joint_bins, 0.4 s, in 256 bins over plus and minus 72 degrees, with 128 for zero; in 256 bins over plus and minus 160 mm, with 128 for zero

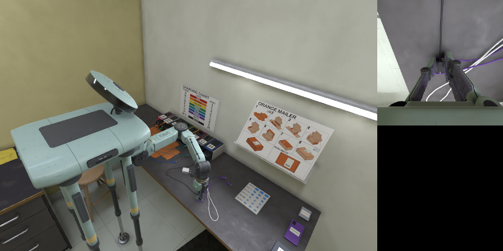R joints -6 91 91 124 -90 -88 -26, 448 -331 781, 0 0 -100, 100 -4 0, 19. Torso joints 613. Base. Camera -204 -777 1808, 63 56 -55, 70 -71 8

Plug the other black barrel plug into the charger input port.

128 128 128 128 128 128 128 19 128 128 128 128
